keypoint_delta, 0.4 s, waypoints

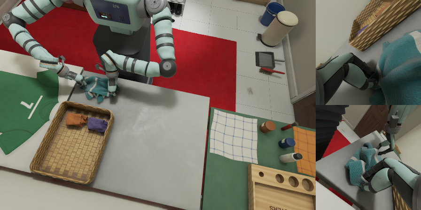R -375 867 520, 7 100 -2, 96 -7 -26, 8, tips 13 26 105, 18 46 106, 3 46 105. L -196 867 466, 0 100 0, -10 0 99, 6, tips 13 -22 104, 18 -41 105, 3 -39 106. Base. Camera 883, 6 91 42, 100 -6 0

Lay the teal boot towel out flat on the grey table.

R499497499503500500487502504t500509499i500499499m500501500 L499498504501500493500499505t502473492i498515493m501507495 B500500500
